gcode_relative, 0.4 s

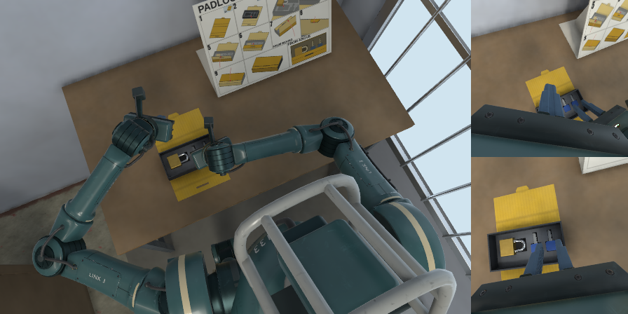R 433 118 51, 44 11 -89, 22 -98 -1, 24. L 504 222 168, 51 -24 -83, -43 -90 -1, 0. Base. Camera 103 127 1030, 28 -8 -96, -24 -97 1

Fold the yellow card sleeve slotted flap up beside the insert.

T1 G91 G1 X-27.9 Y-5.0 Z8.4 A1.9 B-3.0 C21.8 S19.0
T2 G91 G1 X-48.0 Y6.9 Z-74.2 A2.1 B4.3 C0.6 S0.0
